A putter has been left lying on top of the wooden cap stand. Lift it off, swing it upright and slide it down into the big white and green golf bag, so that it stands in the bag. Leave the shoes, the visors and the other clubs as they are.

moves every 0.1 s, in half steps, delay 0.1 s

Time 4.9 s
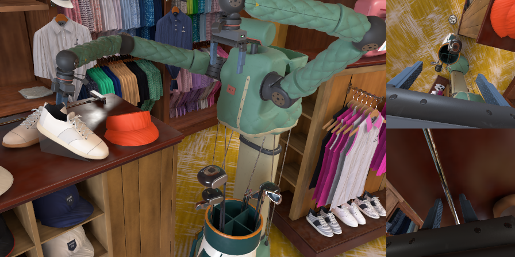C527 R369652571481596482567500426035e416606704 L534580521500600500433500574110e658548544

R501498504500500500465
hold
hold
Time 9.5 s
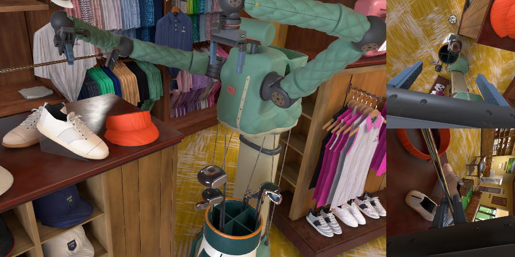C527 R394593556536554424539417460012e414611711 L534580521500600500433500574110e658548544

R581472438500492500500
R578476435500492500500 L504496505
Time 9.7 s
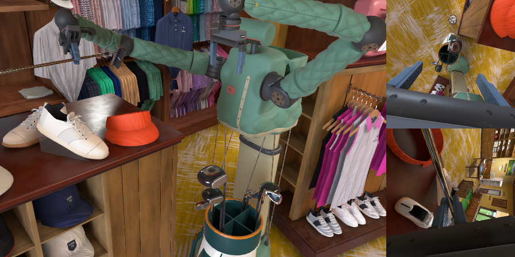C527 R402590549538554425540417460012e415608705 L534580521500600500433500574110e658548544

R576480431500494500500 L505496503
R573484431499494498500e528488412 L514496498
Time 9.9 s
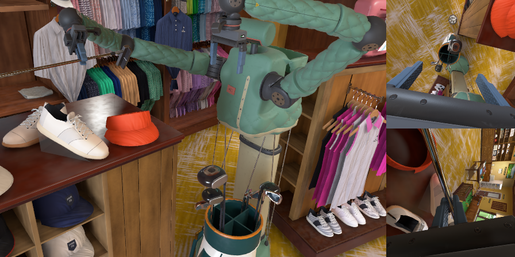C527 R411588541541555427541417461012e417607698 L534580521500600500433500574110e658548544

R576486431499492498500 L525496495
R577486430500492500500 L539496491500498500495
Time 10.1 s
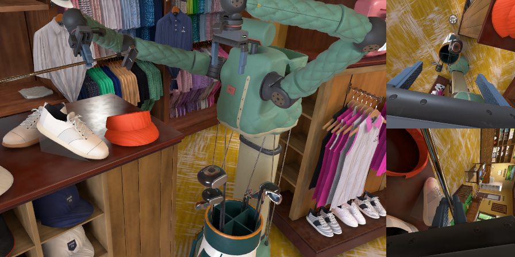C527 R421587531544554428541417462012e421604687 L537580520500600500433500574110e661549544

R576488429500494500500 L556496482500496500500
R577486430500494500500 L569496476500496500491
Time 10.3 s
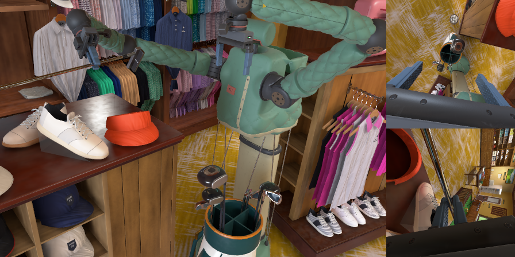C527 R427586525545555429541417462012e423603683 L540580518500600500432500574106e663550544

R578486432500494500500e548492402 L576496473
R580484430502494499500e557488400 L579494473500496500496
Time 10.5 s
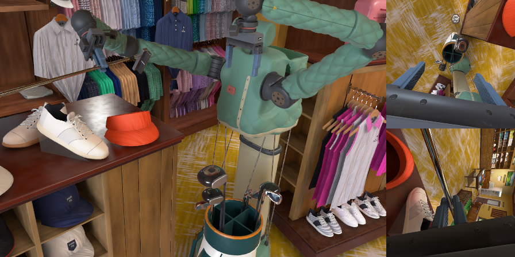C527 R437585515547555431542417463012e429601671 L550581514500600500431500573101e672555543

R580484433500494500500e560490403 L579494473
R581482438499496498500e559492406 L579496473499496498496
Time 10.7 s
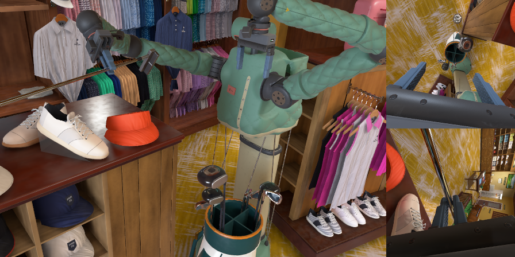C527 R444584508549556433542417463012e432600666 L557580511500600501430499572097e675557543

R580480443500498497500 L578496471499496498500
R583478449505498496500 L578494471499496498496e537514510
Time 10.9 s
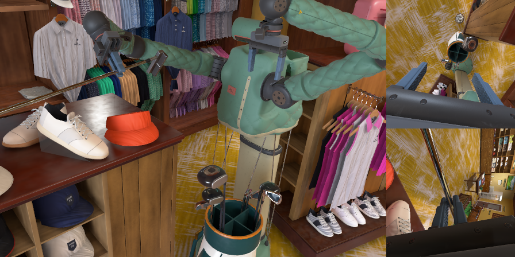C527 R453583501549555433542417463012e437598659 L565580508500600500429500571093e681562543

R586478454505498496500 L579494473500496500500e537496526
R590478461505500496500 L580494474500496500496e537488534
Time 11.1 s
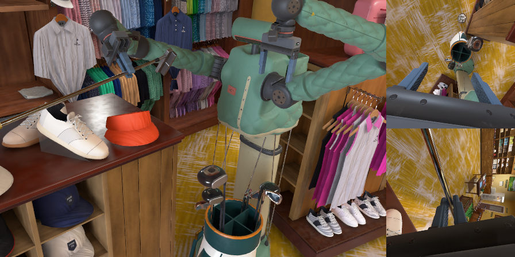C527 R464581493551556435540418460012e445595649 L576580503500600500428500570089e690564546

R592476470506502495500 L582496473e531486537
R594478479511504491500 L576494476499496498497e524478538
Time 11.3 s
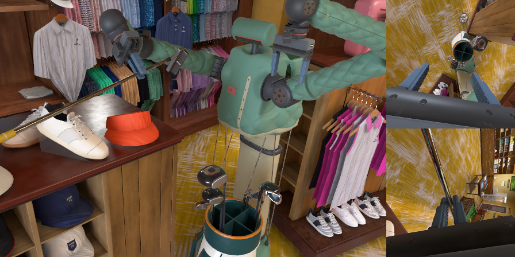C527 R474579489552557436538418457012e450592645 L585581499500600501428499569085e695564551

R599482485514506488500 L570494475e518478534
R597484494515508487500 L557494478e510494515
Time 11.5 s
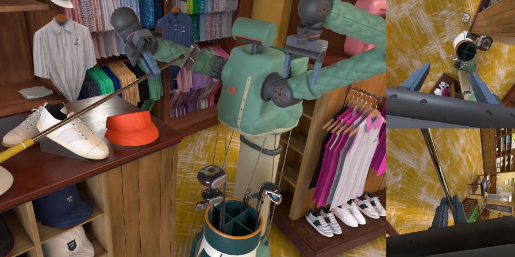C527 R485578487553559439533419451012e455590641 L593580496500600500426500568082e699562556

R599486506516510484500 L544496484499498498500e505498506
R598490517517510483500 L528496493e496488508
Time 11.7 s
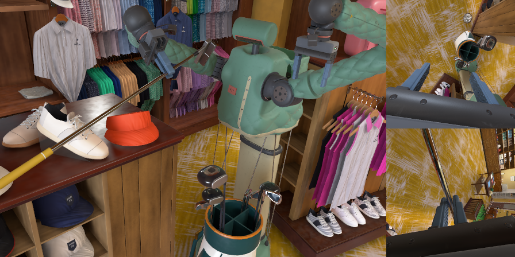C527 R493577486553560440528421446012e456588640 L597580494500600500426500568082e701562557

R595492530520512480500 L513496500e488478510
R592494538520512478500 L504496505e484484503
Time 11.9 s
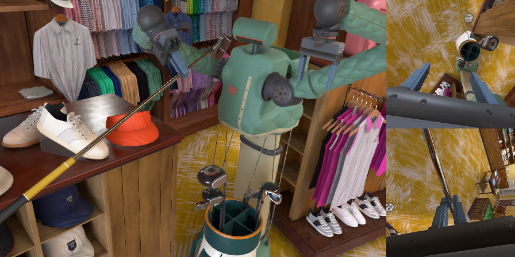C527 R506577488555561443517425436012e458584641 L600580493500600500426500567082e702560560

R591496546519514476500 Le485492494
R585500549519514476500
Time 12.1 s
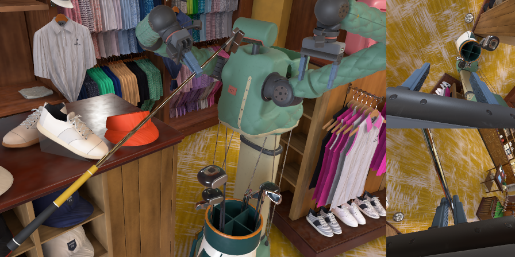C527 R514577491557560444508428431012e458583642 L600580493500600500426500567082e702559561

R579502548519514476500 L501496504
R578506550518514475500e498494504
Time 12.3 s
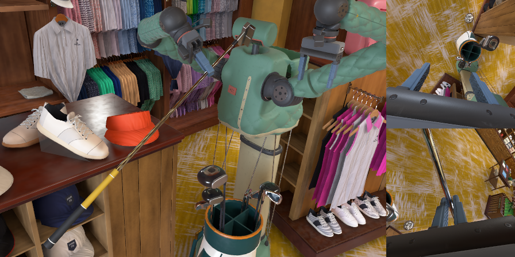C527 R525578497560559446495436424012e457580645 L600580493500600500426500567082e702559561

R575508552518514475500e495492509
R569510554516514476500e493496511
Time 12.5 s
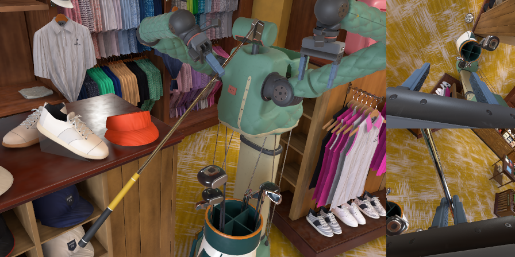C527 R531579501562558446486441421012e456579647 L600580493500600500426500567082e702559561

R566512557517514473500e490498513
R562510558514514473500e490498513
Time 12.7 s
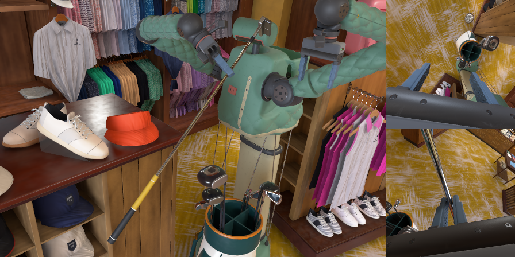C527 R539581506564555447476449418012e455577650 L600580493500600500426500567082e702559561

R562510558514516473500e492496515
R560512559514516473500e493494516
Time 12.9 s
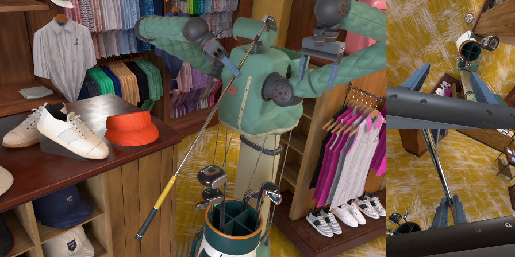C527 R546583512567551446466457416012e453575653 L600580493500600500426500567082e702559561

R560514559514516473500
R560516559512516471500
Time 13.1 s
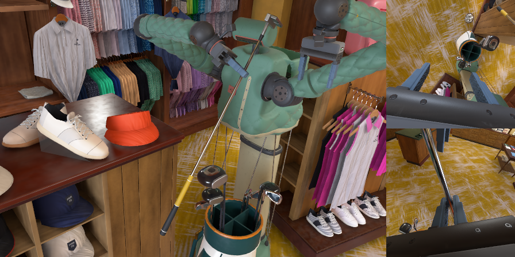C527 R553585518569546445456466417012e451574657 L600580493500600500426500567082e702559561

R560516562511516470500
R556518560510514471500
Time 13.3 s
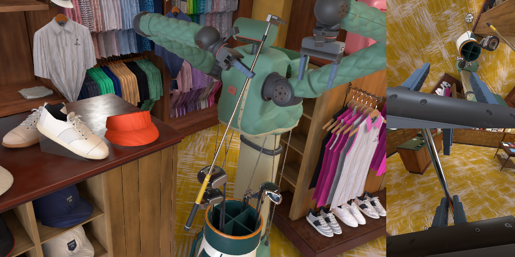C527 R560587524571541442447477418012e450571661 L600580493500600500426500567082e702559561

R552518559509514474500
R545516551509514477500
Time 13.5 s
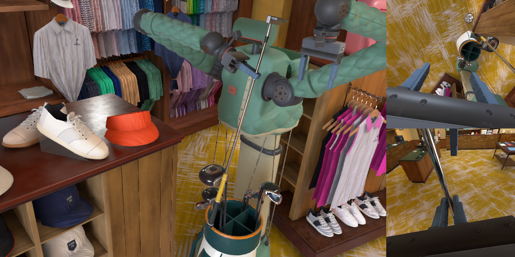C527 R565590530572534440441486421012e449569664 L600580493500600500426500567082e702559561

R537510544507510481500
R526506531505506488500
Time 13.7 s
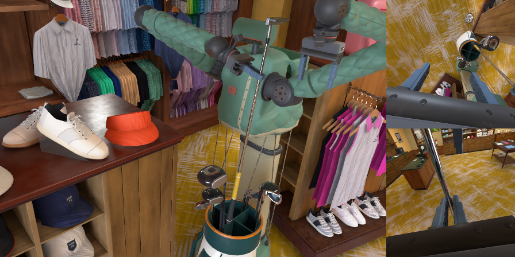C527 R570592534572530437436495424012e451565667 L600580493500600500426500567082e702559561

R514502520503504495500
R506498510502502499500
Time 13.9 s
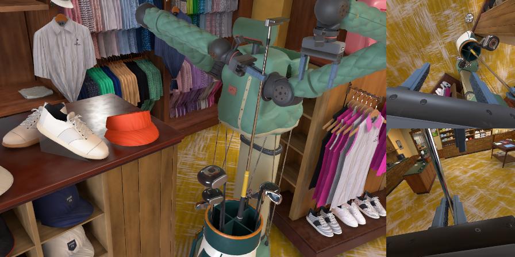C527 R573593537572528436434499425012e452562669 L600580493500600500426500567082e702559561

hold
hold
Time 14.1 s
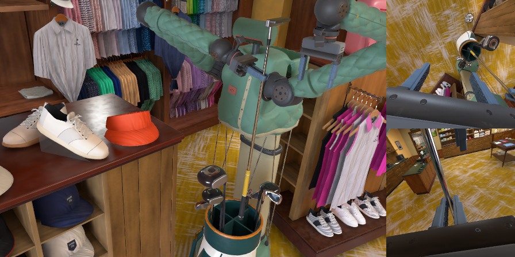C527 R573593537572528436434499425012e453561669 L600580493500600500426500567082e702559561

hold
R499494506500500497500
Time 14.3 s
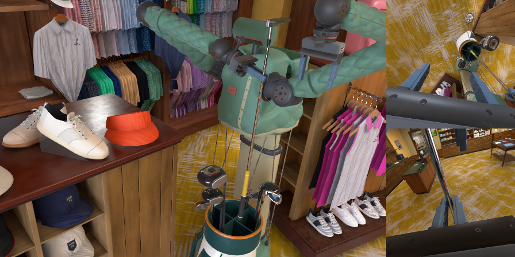C527 R573593537572528436434499425012e453561669 L600580493500600500426500567082e702559561

hold
R499496506502502499500
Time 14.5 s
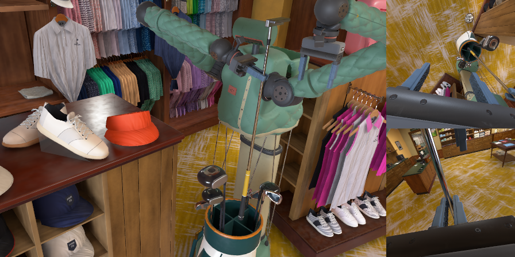C527 R573593537572528436434500425012e452561669 L600580493500600500426500567082e702559561

hold
R502494506
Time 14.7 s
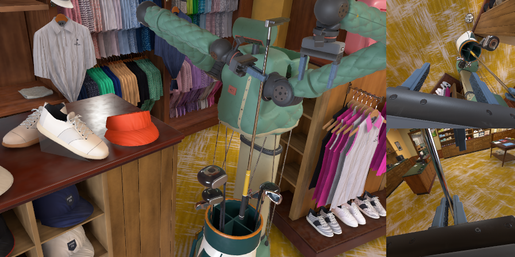C527 R573593537571528436433500426012e453561670 L600580493500600500426500567082e702559561

hold
hold
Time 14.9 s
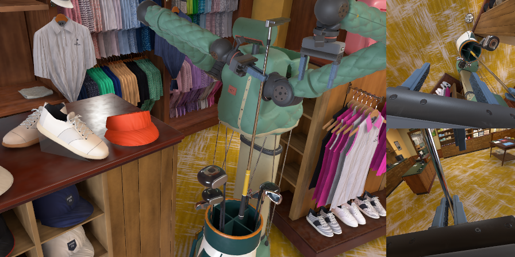C527 R573593537571528436433500426012e453560670 L600580493500600500426500567082e702559561

hold
R498494507 L499494508
L501492510
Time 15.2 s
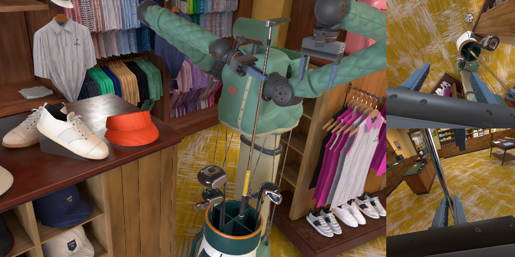C527 R573593537571528436433500426012e453560670 L600580493500600500426500567082e702559561

hold
hold
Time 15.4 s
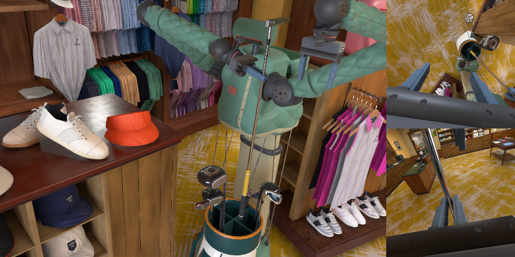C527 R573593537571528436433500426012e453560670 L600580493500600500426500567082e702559561

hold
hold
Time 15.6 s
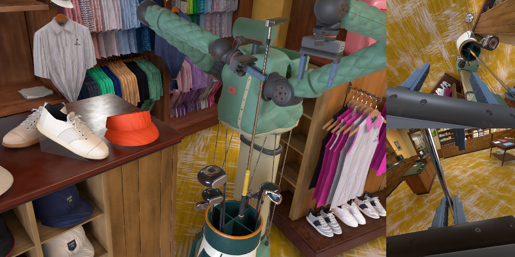C527 R573593538571528436433500426012e453560670 L600580494500600500426500567082e702559561

R499496506
R499502506
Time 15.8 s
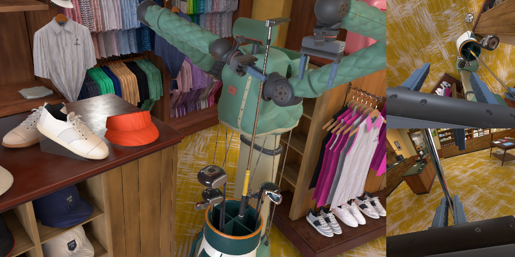C527 R573593538571528436433500426012e453560670 L600580493500600500426500567082e702559561

R499512506
R499526506
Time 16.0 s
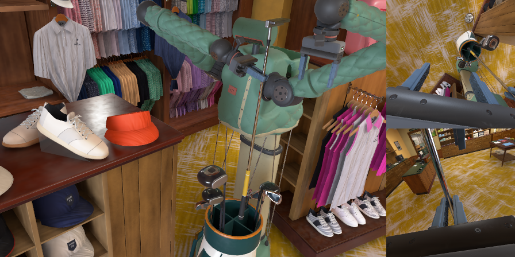C527 R573594538571528436433500426012e453561670 L600580493500600500426500567082e702559561

R499542506 L498496510
R501558504 L496496514
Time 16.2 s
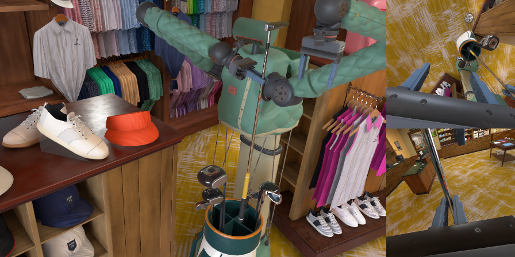C527 R573599538571527435433499426012e452563668 L600580494500600500426500567082e702559561

R501572504503500500500 L489496525
R499580506 L484496537
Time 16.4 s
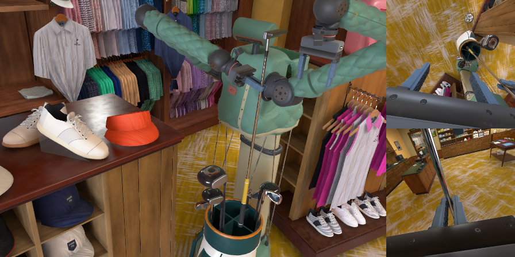C527 R573605537571527435433500426012e451564667 L599580495500600500426500567082e702559561

R501592507 L477496556
R501592507503500500500 L470494570
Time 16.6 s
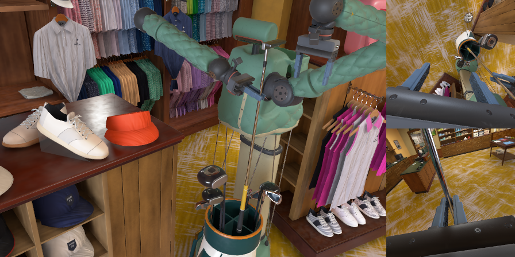C527 R573617537571527435433499426012e450570663 L596580501501600500426500567082e702557563

R501594507 L465494576
R499592506 L461494582
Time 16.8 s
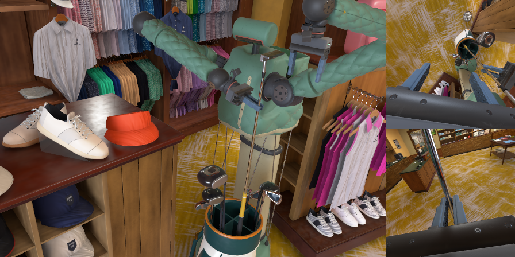C527 R573625538571528436433500426012e449572662 L593580506501600500426501567082e702557564

R501582504 L460494583
R501566504 L460496583
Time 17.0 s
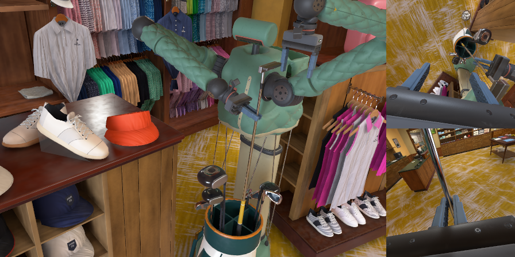C527 R573637538571528436433500426012e448579657 L588579517501600500426501567082e701553567

R501540504 L461496582e479470512
R499516506 L463496578e477470514
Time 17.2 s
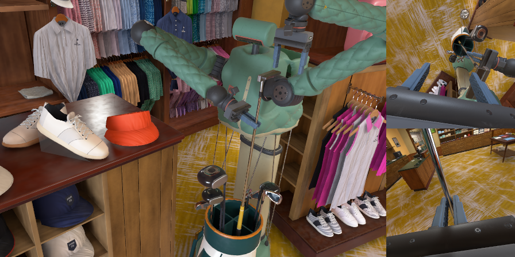C527 R573643538571528436433500426012e448581655 L584579525501600500426501567082e700550570

R501502504 L465494579501500502500
L466494575
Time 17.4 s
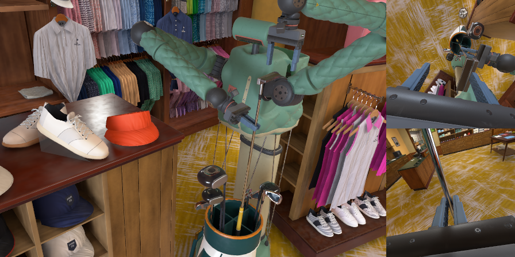C527 R573644538571529436433500426012e448581654 L581579531501600500426501567082e699548571

R501494504 L472494560
L478498545e480498483
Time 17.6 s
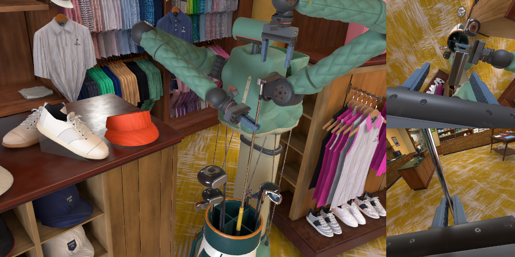C527 R573644538571529436433500426012e448581654 L577579538500600500426500567082e698545574

L486498527e486512468
L494498515e490516466
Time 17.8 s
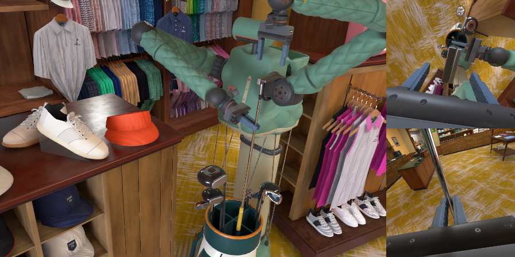C527 R573644538571529436433500426012e448582654 L575579542500600500426500567082e696544574

R501494502499500498500 Le492510475
hold
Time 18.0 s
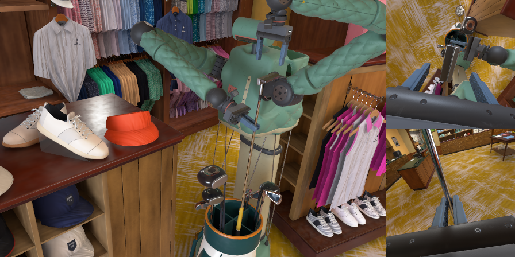C527 R573644537571528436433500426012e448582654 L575579542500600500426500567082e696547570

hold
hold
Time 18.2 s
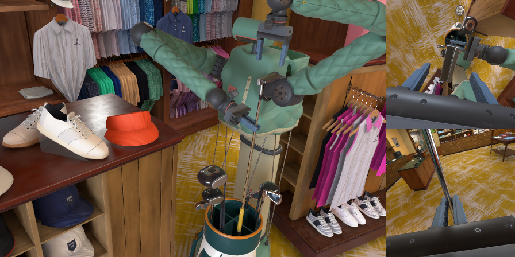C527 R573644537571528436433500426012e448582654 L575579542500600500426500567082e696547570

R499494508
hold
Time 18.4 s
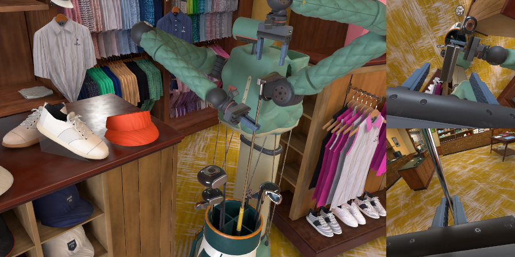C527 R573644538571528436433500426012e448582654 L575579543500600500426500567082e696546571

L500500503500500500497
L501504502
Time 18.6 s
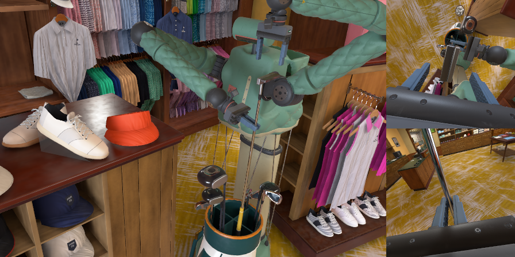C527 R573644538571528436433500426012e448582654 L575579543500600500426500567082e696546571

L503514503500500500497
R501494504 L504528505
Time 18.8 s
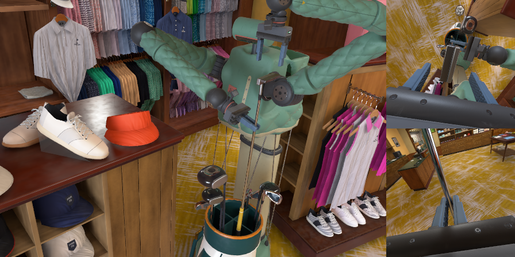C527 R573644538571528436433500426012e448582654 L575580542500600500426500567076e696547570

L504538507500498500494
L504544507
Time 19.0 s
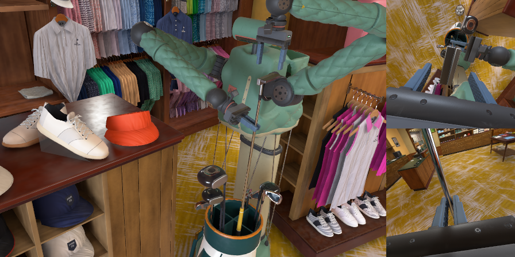C527 R573644538571528436433500426012e448582654 L575585542500600500425500567070e698549569

L501542507500500500493
L499538506
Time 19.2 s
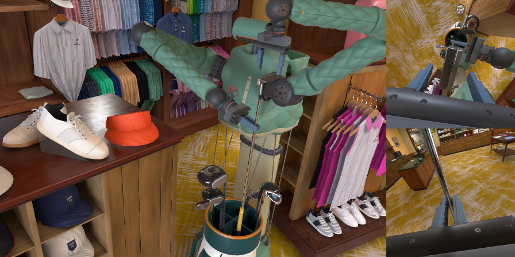C527 R573644538571528436433500426012e448582654 L575590543500600501425500567063e699550568

L501534504500500500494
L501528504
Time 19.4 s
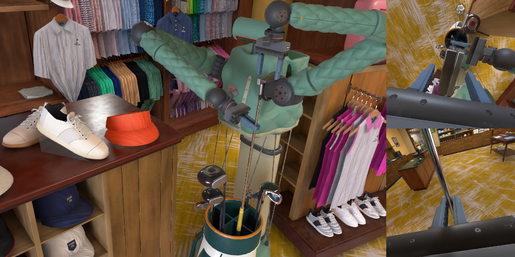C527 R573644538571528436433500426012e448582654 L575594543500600501425500567057e699552566

L499518506
L499510506
